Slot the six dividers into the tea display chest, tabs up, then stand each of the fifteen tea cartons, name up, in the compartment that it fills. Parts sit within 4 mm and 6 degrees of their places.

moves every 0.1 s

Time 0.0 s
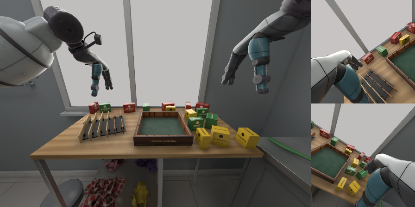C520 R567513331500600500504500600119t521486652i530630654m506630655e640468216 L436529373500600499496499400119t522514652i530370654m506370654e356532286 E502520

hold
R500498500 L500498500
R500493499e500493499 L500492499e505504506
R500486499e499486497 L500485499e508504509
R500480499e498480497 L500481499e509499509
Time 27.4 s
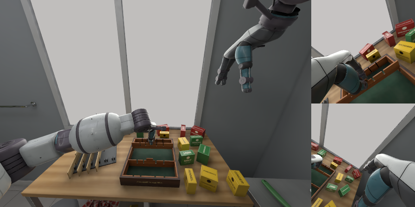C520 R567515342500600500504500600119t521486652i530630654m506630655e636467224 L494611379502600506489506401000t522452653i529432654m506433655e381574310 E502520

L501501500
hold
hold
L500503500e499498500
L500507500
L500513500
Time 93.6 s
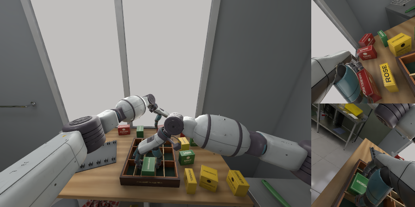C520 R490614344499600501400499504060t522516653i530597655m506597655e621570304 L515618431500600500403500474089t522497653i530387655m506387654e434562331 E502520

R501487501t500493500i500509500m500509500 Lt500485501i500505501m500504500
R506473504t499496500i500506500e502484501 Lt501481500i500511501m501507500
R513463508500499500500m500503500e506479499 L500500500t500482500
R527466518500498500500 L500494500
R540479526500497499500 L501486500
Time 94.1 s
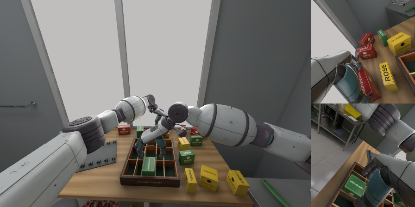C520 R496600348499600502400499502074t521510653i530605655m506605654e624563303 L515618431500600500403500474086t521494653i530387655m506387655e434562331 E502520

R550491532499496500500t500501500 L501469501
R554497534499495500500e516500486 L501457498500499500500e495475501
R557500535499496499500e514499488 L501453491500495500500e481473499
R555499535500496499500e511499491 L501459482500490500500e468477496
R549501532500496499500e507501494 L501476471500484500500e454483492
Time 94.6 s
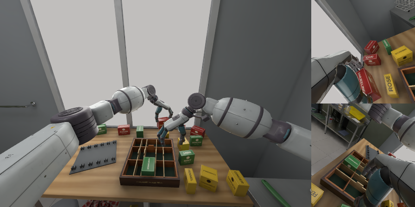C520 R524597365499600501400499494074t521511653i530605655m506605654e632563296 L515598428499600500406500467086t521494653i530387655m506387655e426551330 E502520

R545501530500496499500e503499497 L502489463500480500500e449482488
R543502528499497499500e501499499 L503499457500478500500e452482486
R543503528500497499500e500498501 L504499455500476499500e459478486
R543504527500497499500e498498503 L504499454500475499500
R540504526500497498500 L504499452499474499500e475493490
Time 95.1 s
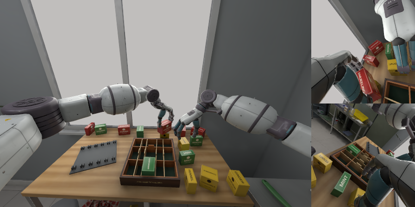C520 R545598379498600501401499488074t521511653i530605655m506605654e633563295 L517596408499600501424500435086t521494653i530387655m506387655e403539323 E502520

R535503523500497498500 L505499450499473499500e483513494
R527504519 L504503448499471500500e491527498
R518503513500499499500 L505502446499469500500e500519501
R510503506 L505505445499469500500e508507504
L505504449499472501500e514498506
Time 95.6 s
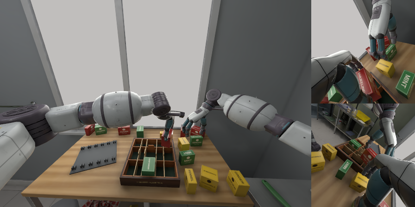C520 R560600388499600500401499485074t521511653i530605655m506605654e631562297 L519597377501600500472500404086t521494653i530387655m506387655e399547322 E502520

L504504460499478501500e516496506
L503503476499486501500t502483499e513496505
L501503489499493502500
hold
hold
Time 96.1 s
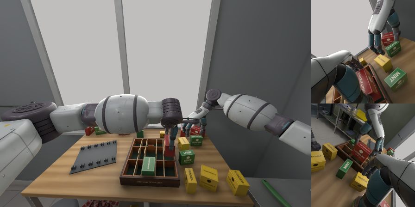C520 R560599389500600500401500485074t521511653i530605655m506605654e631562297 L520598365500600500495500400086t522493653i530387655m506387655e403545324 E502520

hold
L500500499499500500500
L500501499
L500503500
L500505500
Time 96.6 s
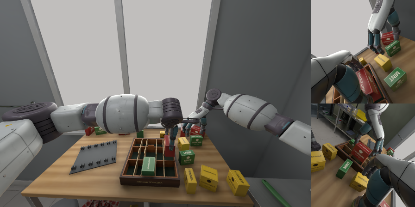C520 R560599389500600500401500485074t521511653i530605655m506605654e631562297 L520598365500600499495499400086t522493653i530387655m506387655e403546324 E502520

L500506499501500500500
L499507499
L499510499
L500511500t500484500
L500511500
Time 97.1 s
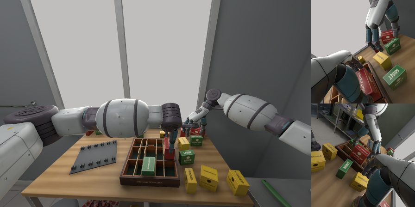C520 R560599389500600500401500485074t521511653i530605655m506605654e631562297 L520603365500600500495500400086t522493653i530387655m506387655e403549324 E502520

L500510500
L500510500
L500513500e500504500
L500518499
L500520499
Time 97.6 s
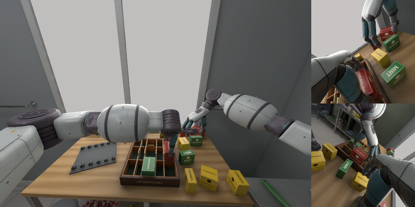C520 R560599389500600500401500485074t521511653i530605655m506605654e631562297 L520610365500600500495500400086t522494653i530387655m506387655e403552324 E502520

L500517500
L500511500
hold
hold
R495500500 L500500500t500487500i499508500m500506499
